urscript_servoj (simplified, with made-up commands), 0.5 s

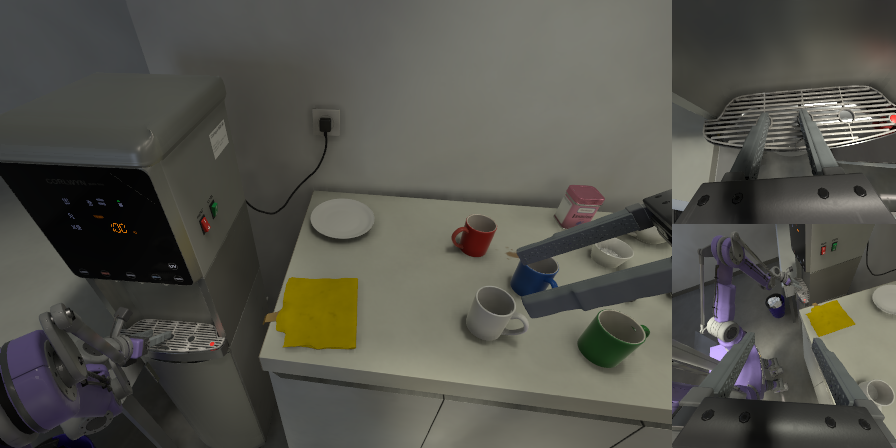R joints 35 -13 55 48 108 86, 267 -159 619, 10 75 -65, 92 -32 -23, 80. L joints 45 42 148 41 58 123, 490 526 65, 71 -1 -71, 0 -100 2, 41. Torso joints 321. Camera 42 8 854, 77 7 -64, 9 -100 0
right: servoj([0.6183, -0.2330, 0.9531, 0.8339, 1.8862, 1.4931])
right: rq_move(0)
left: servoj([0.7829, 0.7356, 2.5812, 0.7077, 1.0045, 2.1509])
left: rq_move(125)
set_torso([0.321])

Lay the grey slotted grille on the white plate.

left: servoj([0.7833, 0.7311, 2.5776, 0.7086, 1.0047, 2.1504])
left: rq_move(133)
